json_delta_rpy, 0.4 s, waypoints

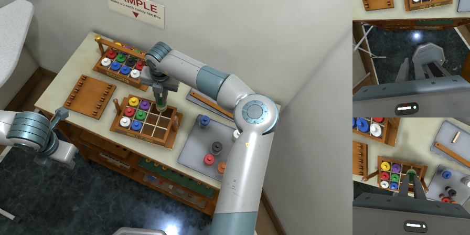R 691 -76 150, -1 0 -100, -17 -98 0, 15. L 393 181 247, 0 0 -100, -23 -97 0, 17. Base. Camera 175 -137 1087, 43 0 -90, 7 -100 3

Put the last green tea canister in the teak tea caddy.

{"right": {"position": {"x": 7.6, "y": 25.1, "z": -15.5}, "rotation": {"roll": -0.1, "pitch": -0.5, "yaw": -0.1}, "grip": 0.00}, "left": {"position": {"x": -0.1, "y": -0.9, "z": 0.2}, "rotation": {"roll": -0.3, "pitch": 0.1, "yaw": 0.1}}, "base": {"forward": -0.5, "left": -0.3, "turn_left": 0.0}}
